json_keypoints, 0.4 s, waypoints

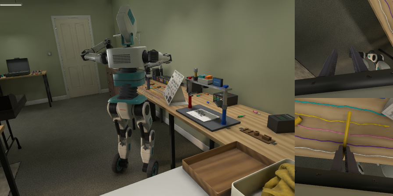R 465 -8 50, 0 0 -100, -72 -69 0, 8. L 371 400 337, 0 0 -100, 29 -96 0, 39. Base. Camera -1469 -812 576, 88 38 -29, 37 -93 -7
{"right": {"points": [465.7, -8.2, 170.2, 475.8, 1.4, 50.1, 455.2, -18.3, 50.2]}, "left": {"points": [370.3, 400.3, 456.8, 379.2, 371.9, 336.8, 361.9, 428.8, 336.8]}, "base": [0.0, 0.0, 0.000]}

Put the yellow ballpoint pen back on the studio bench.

{"right": {"points": [478.5, 12.3, 152.2, 484.3, 20.4, 32.2, 473.3, 3.6, 32.2]}, "left": {"points": [370.0, 399.6, 456.8, 379.0, 371.1, 336.8, 361.6, 428.0, 336.7]}}
